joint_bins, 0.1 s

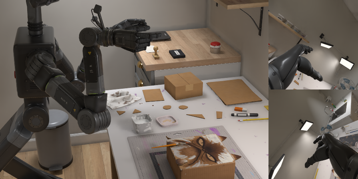R joints 55 47 18 127 26 -96 106, 442 -452 575, 97 25 1, 25 -97 -1, 55, tips 15 -4 125, 15 89 124, 6 43 75, -10 40 66, -22 39 60. L joints 26 10 -6 136 27 -50 70, 470 90 425, 48 -88 1, -79 -44 -43, 96, tips 15 12 123, 21 -106 124, 4 -106 125, -13 -107 122, -28 -104 102. Torso joints 269. Camera 135 -1886 1031, 15 90 -42, 98 -18 -3

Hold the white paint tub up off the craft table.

116 127 130 133 123 131 126 117 128 128 128 128 124 123 128 128 128 128 128 128 128 128 128 129 131 126 129 129 121 128 255 128 128 128 128 128 128 128 128 128 128 128 128 128 128 128 128
